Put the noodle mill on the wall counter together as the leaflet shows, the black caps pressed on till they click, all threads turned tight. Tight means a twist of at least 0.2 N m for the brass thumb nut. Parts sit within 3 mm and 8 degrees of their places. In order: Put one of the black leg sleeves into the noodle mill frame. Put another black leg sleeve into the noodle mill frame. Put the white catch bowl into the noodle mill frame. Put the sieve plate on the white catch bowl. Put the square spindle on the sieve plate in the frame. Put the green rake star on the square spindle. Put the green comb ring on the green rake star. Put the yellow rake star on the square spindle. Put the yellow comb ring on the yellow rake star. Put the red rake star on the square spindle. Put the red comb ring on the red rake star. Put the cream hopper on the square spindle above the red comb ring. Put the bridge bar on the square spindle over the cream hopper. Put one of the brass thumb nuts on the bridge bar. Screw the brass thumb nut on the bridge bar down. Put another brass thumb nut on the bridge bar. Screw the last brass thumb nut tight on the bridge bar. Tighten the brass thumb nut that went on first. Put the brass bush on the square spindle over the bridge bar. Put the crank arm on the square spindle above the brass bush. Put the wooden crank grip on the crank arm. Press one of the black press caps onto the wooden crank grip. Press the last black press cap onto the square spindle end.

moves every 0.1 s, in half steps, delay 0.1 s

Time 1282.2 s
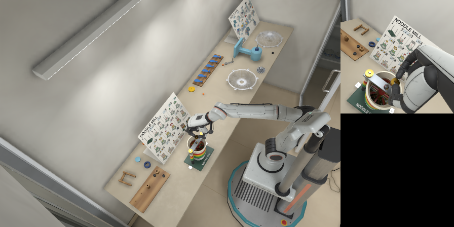C552 R490819445494599486409500540007t524545655i526583657m509564589r485561580l469559573e627758426

R497514494
R500516497
R501516499499500501500
R503516500
R501516501
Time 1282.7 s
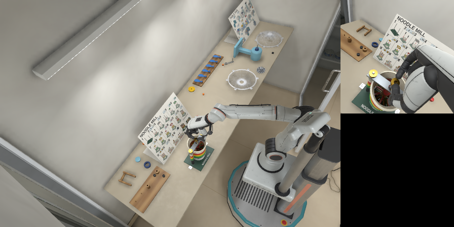C552 R488823443493598481409502540007t524545655i526583657m509564589r485561580l469559573e626758426

R501516501
R501514501
hold
hold
hold
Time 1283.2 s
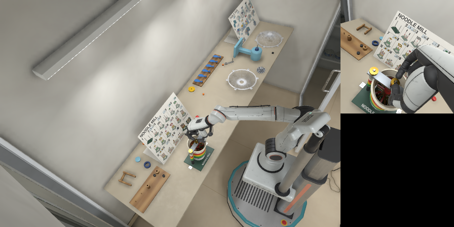C552 R488827443493598481409501540007t524545655i526583657m509564589r485561580l469559573e626758426

R503508500
R503516500
R501518501
R501514501
R501508501
